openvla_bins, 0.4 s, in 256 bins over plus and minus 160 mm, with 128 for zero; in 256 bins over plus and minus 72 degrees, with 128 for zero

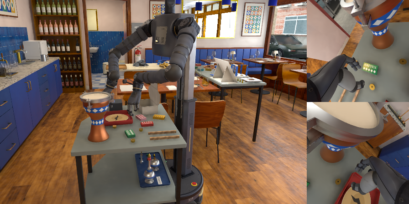R -315 36 1606, 21 91 35, -93 29 -21, 38, tips 15 20 124, 23 73 125, 6 73 125, -10 40 66, -22 39 60. L -128 63 1512, 8 87 48, 38 -47 79, 38, tips 15 -20 124, 23 -73 126, 6 -73 125, -10 -40 66, -21 -39 60. Base. Camera 666, 0 -95 -30

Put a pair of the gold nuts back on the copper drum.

148 172 141 123 99 131 101 128 128 128 128 128 128 128 128 128 128 128 128 128 128 128 148 168 160 117 144 139 101 128 128 128 128 128 128 128 128 128 128 128 128 128 128 128 128 128 128
